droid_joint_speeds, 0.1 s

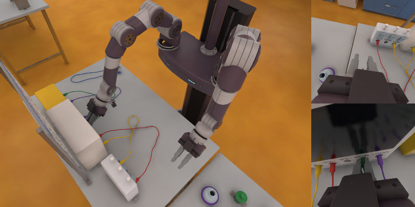R joints 1 49 39 71 -2 -24 1, 625 -193 71, 70 0 -71, 0 -100 0, 13. L joints 22 20 39 115 -25 -42 4, 476 291 183, 73 0 -68, 0 -100 0, 28. Torso joints 777. Base. Camera 745 423 966, -42 -42 -80, -73 68 2

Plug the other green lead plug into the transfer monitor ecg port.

[0.00, 0.00, 0.00, 0.00, 0.00, 0.00, 0.00, 1.00, 0.00, 0.00, 0.00, 0.00, 0.00, 0.00, 0.00, 0.71, 0.000, 0.000, 0.000, 0.00]
